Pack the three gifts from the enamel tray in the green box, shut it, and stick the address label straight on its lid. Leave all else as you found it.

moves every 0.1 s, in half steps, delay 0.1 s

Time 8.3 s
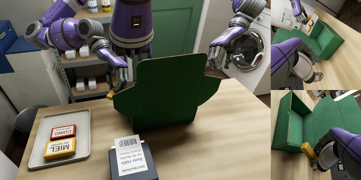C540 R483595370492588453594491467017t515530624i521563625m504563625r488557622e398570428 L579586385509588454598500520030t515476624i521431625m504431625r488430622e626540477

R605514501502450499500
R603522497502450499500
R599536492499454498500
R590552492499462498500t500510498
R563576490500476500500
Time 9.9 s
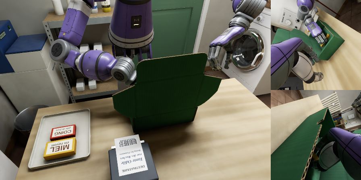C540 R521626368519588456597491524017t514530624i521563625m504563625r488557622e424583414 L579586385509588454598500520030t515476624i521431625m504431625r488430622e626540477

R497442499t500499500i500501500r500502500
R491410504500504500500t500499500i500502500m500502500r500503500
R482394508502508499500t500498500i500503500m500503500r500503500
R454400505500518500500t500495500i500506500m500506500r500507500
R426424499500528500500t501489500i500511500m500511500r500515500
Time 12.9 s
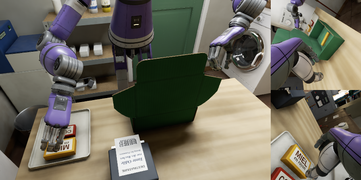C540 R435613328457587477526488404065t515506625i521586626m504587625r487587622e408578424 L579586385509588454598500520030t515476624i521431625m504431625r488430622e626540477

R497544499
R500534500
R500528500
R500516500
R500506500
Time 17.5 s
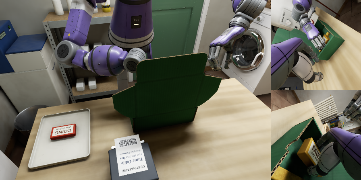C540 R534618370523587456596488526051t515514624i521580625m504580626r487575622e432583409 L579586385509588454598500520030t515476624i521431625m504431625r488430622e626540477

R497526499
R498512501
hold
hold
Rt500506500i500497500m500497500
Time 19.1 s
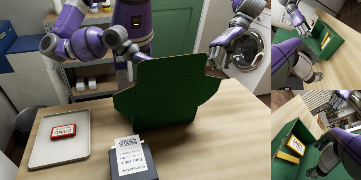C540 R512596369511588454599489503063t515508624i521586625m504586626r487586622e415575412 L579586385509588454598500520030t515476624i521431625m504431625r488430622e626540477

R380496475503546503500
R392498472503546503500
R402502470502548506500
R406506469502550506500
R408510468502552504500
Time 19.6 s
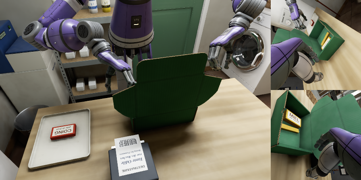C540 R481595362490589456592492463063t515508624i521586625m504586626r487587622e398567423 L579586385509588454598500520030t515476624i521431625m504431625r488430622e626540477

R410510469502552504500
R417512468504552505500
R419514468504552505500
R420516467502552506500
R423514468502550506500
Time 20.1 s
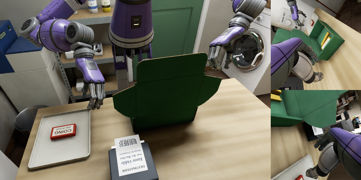C540 R458598355469590468566496425063t515508624i521586625m504586626r487587622e394565428 L579586385509588454598500520030t515476624i521431625m504431625r488430622e626540477

R425514467502550504500
R426514469502548504500
R436512473502542504500
R445510478502536504500
R468506486502522504500
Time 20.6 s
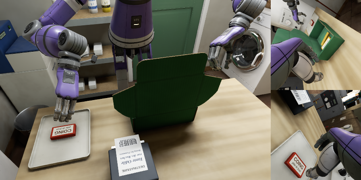C540 R438602347456589486528499404063t515508624i521586625m504586626r487587622e396568427 L579586385509588454598500520030t515476624i521431625m504431625r488430622e626540477

hold
hold
R500500500
R498506501
R494534501500498500500
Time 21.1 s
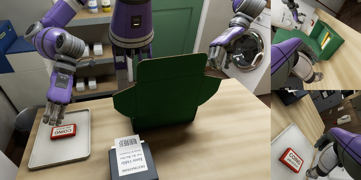C540 R434602346454588491519500402063t515508624i521586625m504586626r487587622e398569426 L579586385509588454598500520030t515476624i521431625m504431625r488430622e626540477

R489564500
R489578500
R491572499497498499500
R496558500
R498546501
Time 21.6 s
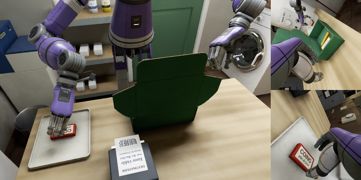C540 R431618346454588490520500402063t515508624i521586625m504586626r487587622e398572430 L579586385509588454598500520030t515476624i521431625m504431625r488430622e626540477

R500534500500500500500
R501528502
R500516500
hold
hold
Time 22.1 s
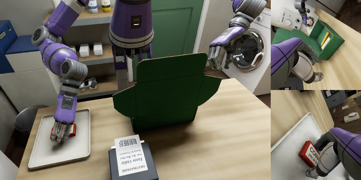C540 R431625346454588490520500402063t515508624i521586625m504586626r487587622e400575432 L579586385509588454598500520030t515476624i521431625m504431625r488430622e626540477

hold
Rt500506500i500494500m500494500r500495500
Rt500512500i500488500m500489500r500489500
Rt500512500i500488500m500488500r500488500
Rt500501500i500499500m500499499r500493499
Rt500504499i500499500m500500499r500496499
Rt501509499i500497500m500500499
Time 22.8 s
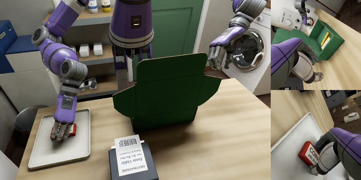C540 R431625346454588490520500402045t515516625i521576625m504576626r487575622e400575432 L579586385509588454598500520030t515476624i521431625m504431625r488430622e626540477

Rt501510498i500495499m500498499
Rt501511499i500492499m500495500
Rr500497500
Rt500510499m500495500
hold
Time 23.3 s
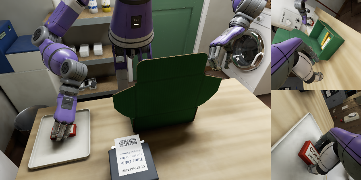C540 R431625346454588490520500402043t515518624i521576625m504576625r487572621e400575432 L579586385509588454598500520030t515476624i521431625m504431625r488430622e626540477

R500484500
R502456499
R515434504500494500500e484474487
R539432516500482500500e482472488
R561438526500468500500
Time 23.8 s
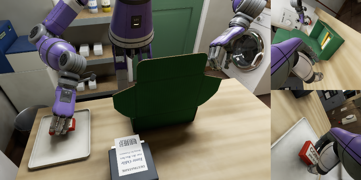C540 R433616346455588488524499403043t515518624i521576625m504576626r487570621e398573431 L579586385509588454598500520030t515476624i521431625m504431625r488430622e626540477

R573448532500458500500
R580456533500452500500
R584462533500448500500
R587464535502448499500
R593462534502450499500
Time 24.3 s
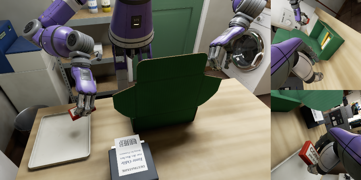C540 R453603354462588471560499420043t515518624i521576625m504576626r487570621e395568429 L579586385509588454598500520030t515476624i521431625m504431625r488430622e626540477

R600464535502450499500
R602468535500450500500
R604472534500450500500
R602480530500450500500
R591494524501450497500
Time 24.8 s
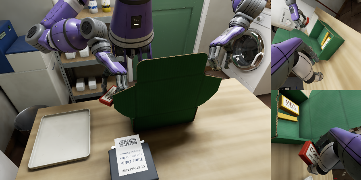C540 R480595362478588458589500453042t515518624i521576625m504576626r487570621e401570421 L579586385509588454598500520030t515476624i521431625m504431625r488430622e626540477

R579506516501448497500
R562516508502448499500
R551522502500450500500
R545530498499452498500
R542538497501458497500
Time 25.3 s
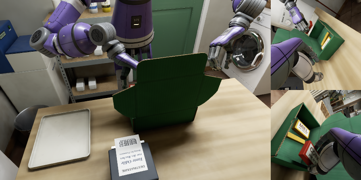C540 R499598365499588453600500498042t515518624i521576625m504576626r487570621e409571414 L579586385509588454598500520030t515476624i521431625m504431625r488430622e626540477

R540558496502466499500
R534582492500478500500
R523592492500488500500
R513584494
R504564498
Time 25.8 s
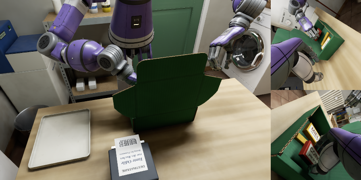C540 R508616363510589455598499520042t515518624i521576625m504576626r487570621e415575413 L579586385509588454598500520030t515476624i521431625m504431625r488430622e626540477

R500548500
R497528499
R500512500
hold
hold
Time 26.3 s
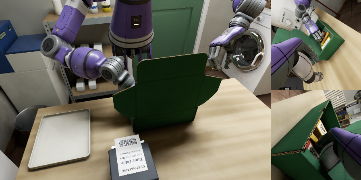C540 R508625363510589455598499520042t515518624i521576625m504576626r487570621e416578415 L579586385509588454598500520030t515476624i521431625m504431625r488430622e626540477

R500500500t500505499i500497499m500498499 L500500500
R500494500500498500500t500501500i500501500m500500501 L500498500
R500472500t500499500m500501500r500501500
R498446501t500499500i500502500m500502500r500502500 L499498498500502500500
R490416502501492502500t500498500i500502500m500503500r500503500 L497490493502514499500
R481400506501482502500t500494500i500505500m500506500r500511500 L494480485504528498500e495520463
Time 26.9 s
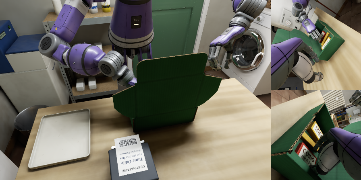C540 R507618364510589455598499521045t515517624i521578625m504577626r487572621e416577414 L578586385508588454598500518030t515476624i521431625m504431625r488430622e626540477

R470400502503474503500t500495500i500504500 L489474481504536500500
R460406498505468502500 L488474477506538499500
R447412494505462502500 L485476476506538499500
R443420494505458502500 L486480473506538498500
R444430491506456504500 L486484473506538498500
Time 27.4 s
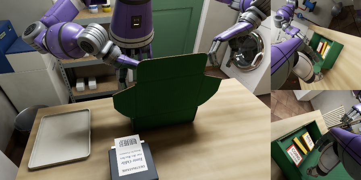C540 R498593364520590461589500547055t515512624i521582625m504582626r487582621e408563407 L575579380494590458599500486030t515476624i521431625m504431625r488430622e623547463

R451438486506454504500 L486484471504536498500
R458446479506454504500 L485484470504536500500
R466454471506456504500 L482484469506538499500
R476464460506456504500 L481488465506540498500
R485474450506456504500 L478490459506542498500
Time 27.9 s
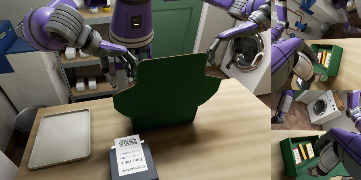C540 R487579359530592476563500577055t515512624i521582625m504582626r487582621e410554401 L570575372481592466588500453030t515476624i521431625m504431625r488430622e615550443

R494480446504456505500 L477494456506542499500e445476413
R500484444504456505500e578454444 L474494455506544499500e443458413
R501488447503460503500e577444452 L476496458506540498500e443452424
R502490454503464503500e574444459 L477496462504536498500e443456433
R501494471501478502500e548462475 L487496475501520497500e463470459
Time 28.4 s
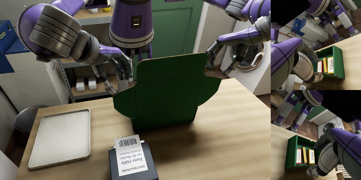C540 R486574347534594492530497595055t515512624i521582625m504582626r487582621e428545387 L564574362472594480564503423030t515476624i521431625m504431625r488430622e601543422

R500500489 L496500491
L500500500500500500500
L499500503500500500500
hold
hold
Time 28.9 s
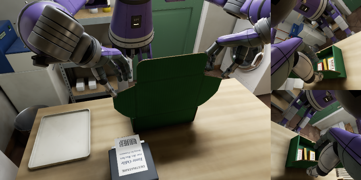C540 R486573344534594494524497597055t515512624i521582625m504582626r487582621e434540384 L563573360471594482560503420030t515476624i521431625m504431625r488430622e596539416

R500512500t500505500i500497500m500497500r500497500 L502514499e503498501
R499526498t500510500i500492500m500491500r500492500e498498501 L504528498e505500502
R499538498t500512500i500488500m500487500r500488500e498502501 L503538497e501506502
R498540496t500504500i500498500m500499500r500495500e503508501 L503540497e498512501
R499540498t501508499i499496500m501499499r500495500e503514503 L502540499e498516501
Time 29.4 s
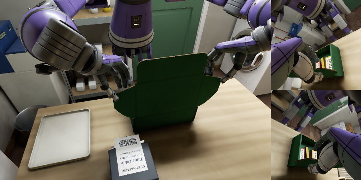C540 R486579344534594494524497597036t515522625i521573625m504572626r487573621e433540384 L563579359471594482560503420030t515476624i521431625m504431625r488430622e596539417

R500536500503500501500t500502500i500497500m500497500 L502534499
R502524506503502501500t500501500i500497500m500496500 L499522503499498503500
R503512507500506500500t500504499i500496499m500495499 L496512506499494503500
R504504509500518500500t499500500i500499500m500499500 L492506508501482502500
R502500510502528499500t500499500i500499500m500499500 L492502508503472501500
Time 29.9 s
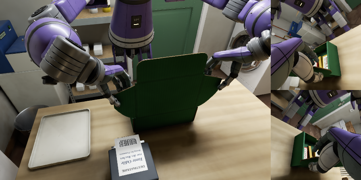C540 R486586345533594494527496596028t515526624i521569625m504570625r487570621e433544385 L563586360471594481562504422030t515476624i521431625m504431625r488430622e597543418

R502500510504536498500 L492500508503464501500
R502498510504538498500t500499500 L494498507502462504500
R504498509503540497500 L494498507502460504500
R504498509503540497500 L495498509502460506500
R503500512505540496500 L491498510503460507500
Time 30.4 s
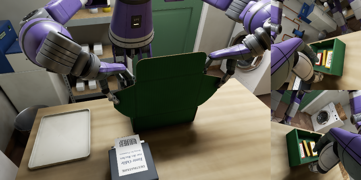C540 R487585347531594486557494582031t515524624i521569625m504570625r487570621e423547390 L561586361477594474584506446030t515476624i521431625m504431625r488430622e605547427

R502498514506538493500 L492498512504462509500r500501500
R503498516507538491500t501502500 L490498513504462509500
R505498517507538491500 L488496514503462512500t501498500
R505498517507538491500t502503500r500499500 L488496514501462513500t502497500
R508498518506538489500 L488498514501462513500t502496500r499502499
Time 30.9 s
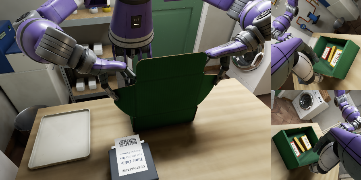C540 R488585350531593480581486557032t513522624i521569625m504570625r488571622e411551398 L559585364479593469596515478033t513479625i521431625m504431625r488429622e612550438

R510498518504538489500t503505500 L486498513500462511500t503495499
R509498516504538489500r500498500 L485498511498462512500t503494499r499503499
R511498515502538488500t503506500 L484498509498460512500
R513500514502538488500t503506499 L483498507498462510500t502493499e519490540
R513500514501540491500 L483498507498462510500r500503499
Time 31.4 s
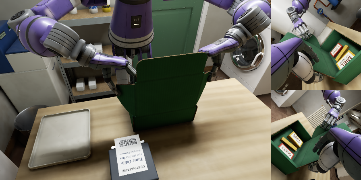C540 R490584354531591472593476527032t515522625i521569625m504569625r488570622e401552407 L555585367482591462596524512032t515478625i521431625m504431625r487429622e618551450

R514500513501540493500t502506499 L481498506497460508500t502493499
R520500515499538494500 L476500506498460505500
R527500517500538496500r499498499 L467500505497462503500t502493499
R538500518501528497500 L458498503499472503500r501502500
R545500518501518497500t501504499r500501500e520516485 L452498499499482503500r501500501
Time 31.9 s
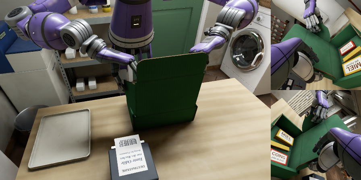C540 R495584358524590463596472494029t516525625i521569625m504569625r487569621e396551412 L549584368492589456586529542029t516475624i521431625m504431625r487432621e621549456

R532500513 L466500497t501496499r500498501
hold
R503498501t500503499 Lt500497500
Lt500498500
R500500500498500501500t500501500i500498500m500497500r500497500 Lt499499500i500503500m500503500r500503500
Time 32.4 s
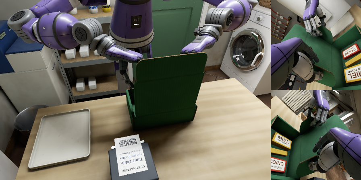C540 R500584360523590462595471489029t516525624i521569625m504569625r487570622e399553410 L544584368494589455583530547027t516474624i521431625m504431625r487430622e619552453

R499502503489496500500t499500500i500496500m500495500r500495500 L501500502500504500500t500501500i500505500m500505500r500505500
R498504505480494500500t500499500i500496500m500495500r500495500 L502502504499508498500t500501500i500505500m500505500r500506500
R497506508476492500500i500495500m500495500r500495500 L502502506499510498500i500505500m500505500r500506500
R495508509472490501500i500495500m500495500r500495500 L502504506499512498500i500505500m500505500r500506500
R495508509470488502500i500495500m500495500r500495500 L502506506498512496500i500505500m500505500r500506500
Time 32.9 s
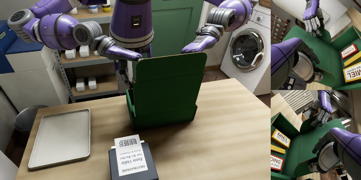C540 R500585360525583451595470498025t515523624i521564625m504563625r487564622e397553413 L544584369492589455586529542023t515476624i521437626m504437625r487437622e619551454

R498508510470488500500t500501500i500495500m500495500r500495500 L502506506498512496500i500506500m500505500r500506500
R497508508470488500500i500495500m500495500r500495500 L504504505499512498500i500506500m500505500r500506500
R497508508471490499500i500495500m500495500r500495500 L503502503497514499500i500506500m500505500r500506500
R497508508471490499500t500501500i500495500m500495500r500495500 L502502504497514499500i500506500m500505500r500505500
R495510509470488500500i500495500m500494500r500495500 L502502504497514497500t500497500i500503500m500501500r500504500
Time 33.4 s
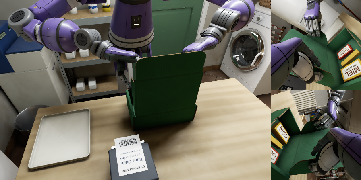C540 R499586362531568433595472515018t514523624i521556625m504555626r487556622e394554418 L545585370488588454591528531015t515476624i521446626m504445626r487447622e620550455

R494510507470488500500t501503500i500496500m500498500r500495500 L502504506498512496500t501493499i500502498m500500499r500503500
R496508506471490499500t501508499i500498499m500500499r500496500 L502504506499512498500t501488497i500504497m500501498
R496508506474492500500t502513498i499497498m500500499 L502504504499512498500t502484496i499505497m500503498
R498506505478492501500t502516496i499495497m500498498 L502502504499510498500
R499504503487494499500 L499500503t501492498m500502500r501503499
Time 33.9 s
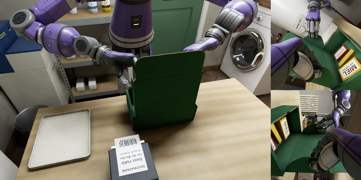C540 R498588363537549421593478530007t515529624i521550624m504552625r487550622e392556423 L545586371485588455594526520002t515467623i520452623m504448624r487450622e620549455

Rt501512497i500495499m501496499r500497499 Lt501493498i500504499m500502500
Lt501492498i500505499
Ri500495499m500497500 Lt501491498i500505499m500502500
R501502502t501511497i500494498m500496499r501496498 L501502502498500501500t501490498i500505499m500502500
R497508508490500498500 L500510511488500498500t501489497i500506498m500503499
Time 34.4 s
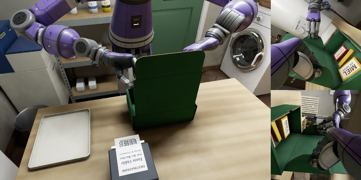C540 R498588364539546420592479533000t515533623i521548624m504549624r487550622e391557424 L545586372485588455595526519000t515466623i520452624m504450624r488450622e620549455

R496516515479500496500t501512497 L500518520479500496500t501488496i499507497m500503499
R494524522473502494500i499495498 L498524525476500495500i499508497r500503498
R495526519471502493500 L497524523476500495500
R496526517471500493500t502513496 L498526520476500495500
R496528517472500495500 L498528520477500497500
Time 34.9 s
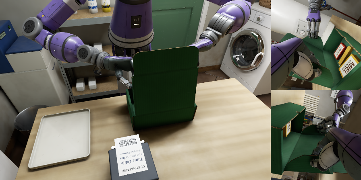C540 R497591368540527413591482536000t515533624i521547624m504548624r487550622e392567435 L545590376488579439596526514000t515466623i521453624m504451624r487450622e622550462

R494530516470502496500 L500530520479500496500
R493532514469502494500 L502530519479500496500
R491532510471500493500 L505530517481500495500
R491528508476500495500 L506528515483500496500
R493520503483500496500 L505520507488498498500
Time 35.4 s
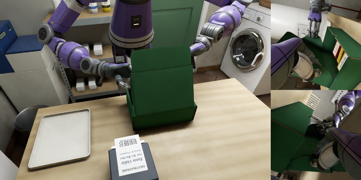C540 R495597372541502409591488540000t514533624i521546624m504548625r487550622e397578450 L545596381490566426597524508000t514466623i521453624m504451624r487449622e622552470

R498510501
hold
L502504499
Lt503487496r501504499
hold
Lt503490498i500505498r501503499
Rt504513496m500496498 Lt501497499i500502499m500501499r500501499
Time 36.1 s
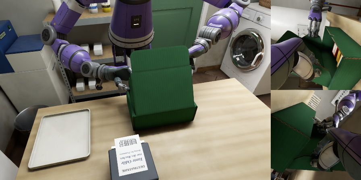C540 R494599372541497409591489541000t514533624i521546624m504548625r487551622e399581453 L545597382491563423597524508000t514466623i521454624m504451624r487449623e622554472

L501502502t500501500i500499500m500499500r500500499
Lr500499500
L499500503t500501500i500498500m500498500r500498500
L497496508t501502500i500497500m500497500r500498500
L496492517t501505500i500492501m500492500r500493499
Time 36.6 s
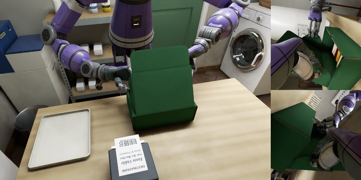C540 R494599372541497409591489541000t515533624i521546624m504548625r487551622e399581453 L545597382491563423597524508003t513469624i521452624m504449624r487447623e622554473

L497490523t501512500i500484502m500484501r501488499
L497488529t501515500i500481501m500480501r501484499
L498486531t501517501i500480501m500480501r501483500
L505484531503500501500t500517501i500478500m500484501r500481500
L520480526511492504500t500517500i500478500m500482500r500479500
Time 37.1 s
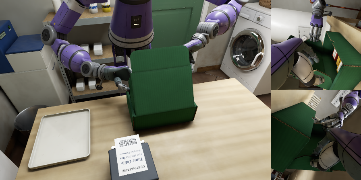C540 R494599372541497409591489541000t515533624i521546624m504548625r487551622e399581453 L545594389491563423597524509046t515487624i521429626m504425625r488427622e622552478

L535476520519480509500t500516500i500480500m500482500r500481500
L545474513527472512500t500510499i500488499
L548472505534466514500t500503500
L547468497538464516500t500498500
L543466493538464516500t500497500i500499500r500499500
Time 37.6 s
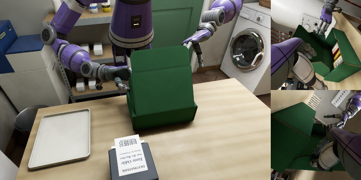C540 R494599372541497409591489541000t515533624i521546624m504548625r487551622e399581453 L555588394499579438589528535084t515505624i521406625m504405626r488405622e625541484

L538458482538464516500
L533452475538462516500
L523448468535464515500
L518444462535464515500e492550440
L512444458537464515500e486552417
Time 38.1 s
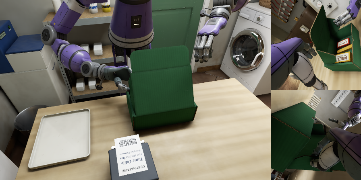C540 R494599372541497409591489541000t515533624i521546624m504548625r487551622e399581453 L563577389502595468568522570082t515502624i521405625m504405626r488404622e626540480

L508446453538464516500
L499450452538464516500
Rt505513496 L490454452538464516500
L471466454536466513500
L451476451536464513500
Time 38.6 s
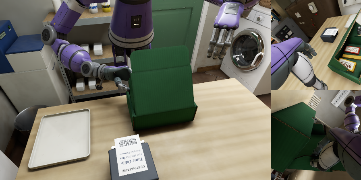C540 R494599372541497409591489541000t515533624i521546624m504548625r487551622e399581453 L563564378492600500539503592082t515502624i521405625m504405626r488404622e620550455

L430488449537464515500
L414496448535464515500
L403504450530470513500
L396508455526474510500
L388510463518480507500
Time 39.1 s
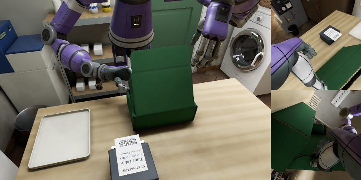C540 R494599372541497409591489541000t515533624i521546624m504548625r487551622e399581453 L541562367476593526512476596082t515502624i521405625m504405626r488404622e603550426

L389512474511488504500
L388514483506492504500
L393516489506492504500
L409520500
L437522510501496502500
